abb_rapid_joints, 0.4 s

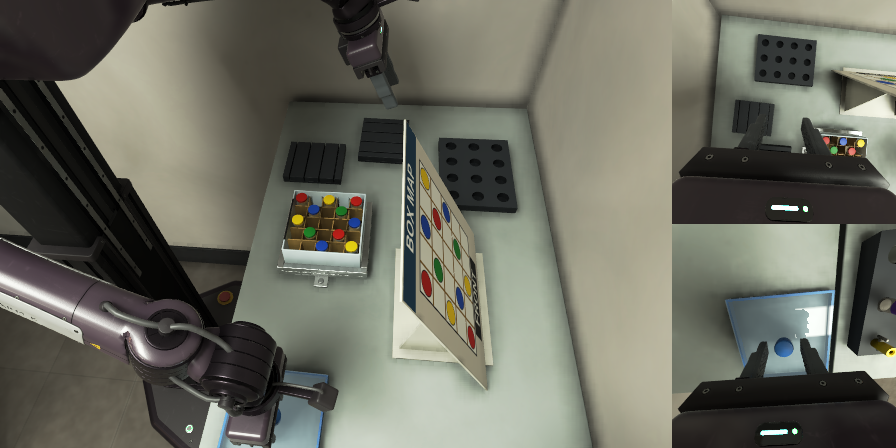R joints -33 -4 10 104 -7 -70 -3, 248 -266 33, 0 0 -100, -1 -100 0, 46. L joints -25 7 6 125 -37 -74 37, 388 230 207, 39 0 -92, 0 -100 0, 50. Torso joints 945. Base. Camera 392 -420 708, -11 58 -80, 99 11 -5
T_ROB_R: MoveAbsJ [-33.5,-3.5,9.7,103.6,-6.7,-70.0,-3.1], vmax, fine, tool0;
T_ROB_R: g_MoveTo 45.9;
T_ROB_L: MoveAbsJ [-25.3,7.4,6.3,124.6,-36.9,-73.7,37.1], vmax, fine, tool0;
T_ROB_L: g_MoveTo 50.4;
Set_torso [944.6];
Set_base [0.0,0.0,0.0];

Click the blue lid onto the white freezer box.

T_ROB_R: MoveAbsJ [-33.1,-3.3,9.6,102.6,-6.5,-69.5,-3.1], vmax, fine, tool0;
T_ROB_R: g_MoveTo 19.9;
Set_base [-0.2,0.1,0.0];
